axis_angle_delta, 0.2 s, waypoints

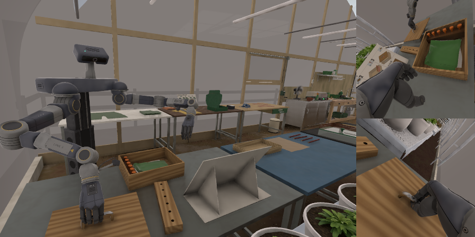R 533 -452 66, 0 0 -100, 79 -61 0, 0, tips 16 43 123, 21 51 125, 5 47 123, -12 47 121, -28 53 110. L 614 228 199, -1 0 -100, -9 100 0, 58, tips 15 -10 124, 21 -83 125, 4 -84 125, -13 -84 122, -28 -85 109. Base. Camera 1006 -855 589, -37 90 -23, 92 39 3

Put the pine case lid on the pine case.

right position: 0.0 0.0 3.9; thumb: 0.3 2.7 -1.4; index: -0.1 -1.9 -0.9; middle: 0.0 -0.4 -0.3; ring: 0.0 0.0 0.0; little: 0.1 -0.2 -0.1
left position: 0.0 0.0 0.0; rotation: -0.89 -0.37 0.28 0.1; gripper: 5.9; thumb: 0.0 0.0 0.0; index: 0.0 0.0 0.0; middle: 0.0 0.0 0.0; ring: 0.0 0.0 0.1; little: 0.0 0.0 0.0
base: 0.0 0.0 0.0
